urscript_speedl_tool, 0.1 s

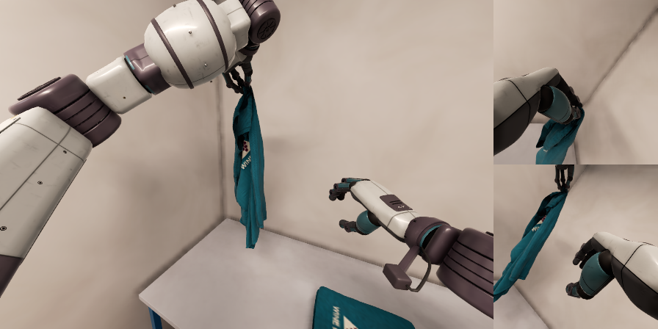R 254 226 398, -8 63 77, -7 -78 62, 50, tips 22 22 154, 30 93 154, 6 93 155. L -10 -133 675, 31 57 77, 93 1 -38, 0, tips 22 -48 154, 31 -66 156, 6 -63 155. Base. Head 17 14. Camera 786, 0 25 97, 100 0 0

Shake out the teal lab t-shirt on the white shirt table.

speedl(in_tool([0.000, 0.000, 0.000, 0.00, 0.00, 0.00]), a=5) # right
rq_move(147) # right
set_thumb([0.000, 0.000, 0.000]) # right
set_index([0.000, 0.000, 0.000]) # right
set_middle([0.000, 0.000, 0.000]) # right
speedl(in_tool([0.000, 0.000, 0.000, 0.00, 0.00, 0.00]), a=5) # left
rq_move(255) # left
set_thumb([0.000, 0.000, 0.000]) # left
set_index([0.000, 0.000, 0.000]) # left
set_middle([0.000, 0.000, 0.000]) # left
set_base([0.000, 0.000, 0.00])
set_head([0.00, 0.00])
